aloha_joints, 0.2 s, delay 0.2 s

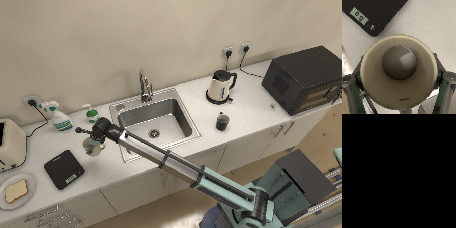R joints 48 106 160 212 10 -78 161, 680 -650 192, 44 -24 -87, -49 -87 0, 77. Torso joints 574. Base. Camera 541 85 1246, -27 -56 -79, -90 43 0
[0.843, 1.858, 0.160, 0.212, 0.171, -1.367, 2.815, 0.80, 0.574, 0.000, 0.000, 0.000]

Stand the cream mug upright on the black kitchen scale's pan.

[0.844, 1.859, 0.160, 0.212, 0.173, -1.368, 2.814, 0.70, 0.574, 0.045, -0.005, -0.001]
